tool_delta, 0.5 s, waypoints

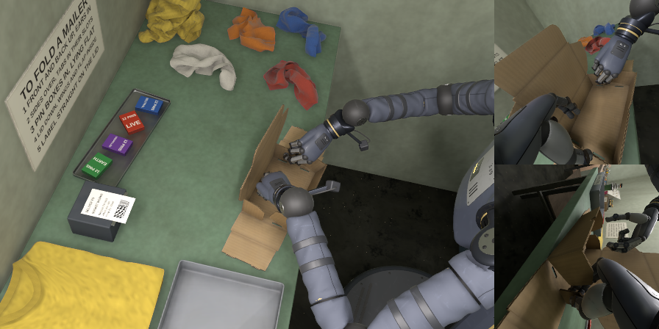R 213 1214 941, -65 70 28, -41 -1 -91, 0, tips 12 39 123, 23 50 125, 4 51 123, -10 43 56, -22 41 51. L 168 1153 755, 8 99 14, 38 10 -92, 63, tips 15 -8 124, 23 -86 126, 6 -86 126, -10 -40 66, -21 -39 60. Base. Camera 1246, 6 80 60, 100 -7 0

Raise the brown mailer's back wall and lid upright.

R508498508501503500500t511534482i496483491m501486494r500499500l500500500 L491518498513513464514t500508500i500493500m500492500r500500500l500500500 B500500500
